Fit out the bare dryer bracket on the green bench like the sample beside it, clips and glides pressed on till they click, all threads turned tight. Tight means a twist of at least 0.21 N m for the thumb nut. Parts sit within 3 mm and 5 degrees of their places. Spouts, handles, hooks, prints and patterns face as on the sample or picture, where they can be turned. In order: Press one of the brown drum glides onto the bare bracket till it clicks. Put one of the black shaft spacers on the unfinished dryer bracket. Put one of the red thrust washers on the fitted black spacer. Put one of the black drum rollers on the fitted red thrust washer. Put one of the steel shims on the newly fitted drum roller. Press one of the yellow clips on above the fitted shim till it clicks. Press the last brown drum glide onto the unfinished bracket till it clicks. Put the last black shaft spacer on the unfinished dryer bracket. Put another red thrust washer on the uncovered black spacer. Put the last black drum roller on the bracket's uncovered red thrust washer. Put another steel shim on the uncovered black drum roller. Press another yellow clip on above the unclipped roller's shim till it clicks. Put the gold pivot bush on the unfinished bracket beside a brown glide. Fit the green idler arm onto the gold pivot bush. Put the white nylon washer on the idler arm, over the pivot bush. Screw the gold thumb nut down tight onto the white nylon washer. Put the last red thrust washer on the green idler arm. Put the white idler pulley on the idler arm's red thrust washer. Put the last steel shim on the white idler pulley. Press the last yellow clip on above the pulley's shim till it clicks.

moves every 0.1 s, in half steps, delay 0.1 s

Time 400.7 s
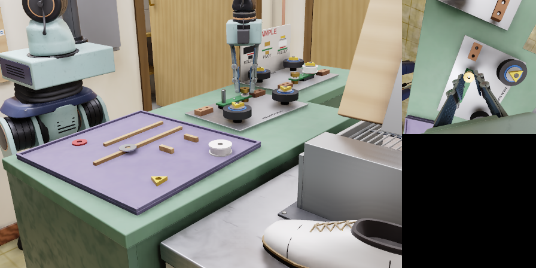C521 R526592578500600501597500474028e456472598

R500498504500600500500
R500498504500602500500
R502498503500602500500
R502498503500594500500
R502498503500558500500
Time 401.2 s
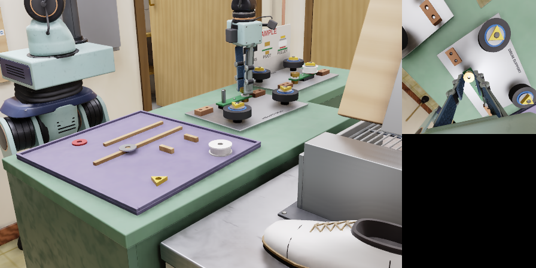C521 R526592578500600501535501406028e458474606

R502498503500520500500
hold
hold
R500500500500500500500
hold
hold
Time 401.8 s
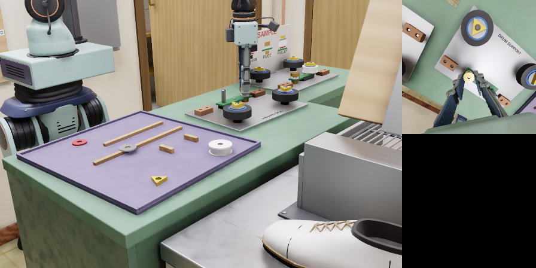C521 R526592578500600500508500400028e458476609

hold
R500500500500498500510
R500500500500500500509
R500500500500500500500
hold
R500500500500496500500
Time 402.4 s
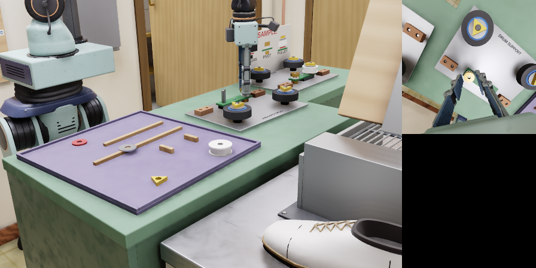C521 R526592578500600500508500400037e458476609

R500500500500460500500
R501498502500418500500
R500498500500396500500
R500500500500392500500
R500500500500392500500
